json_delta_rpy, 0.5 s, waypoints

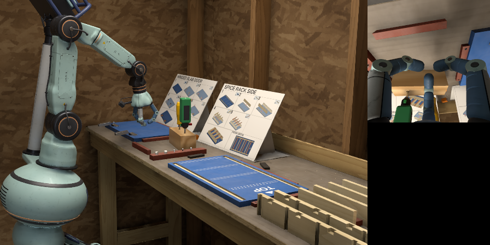R 336 33 106, 18 3 -98, 61 78 13, 18, tips 0 -17 133, 15 9 132, -15 9 133. Base. Camera -548 -1992 548, 46 87 -19, 88 -47 0

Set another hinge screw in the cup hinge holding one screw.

{"arm": {"position": {"x": 40.0, "y": -139.1, "z": 1.6}, "rotation": {"roll": -3.9, "pitch": 7.8, "yaw": 20.8}, "thumb": {"thumb_x": 0.0, "thumb_y": -0.3, "thumb_z": 0.2}, "index": {"index_x": 0.1, "index_y": 0.1, "index_z": -0.1}, "middle": {"middle_x": -0.2, "middle_y": 0.1, "middle_z": 0.1}}, "base": {"forward": 0.1, "left": 0.0, "turn_left": 0.0}}
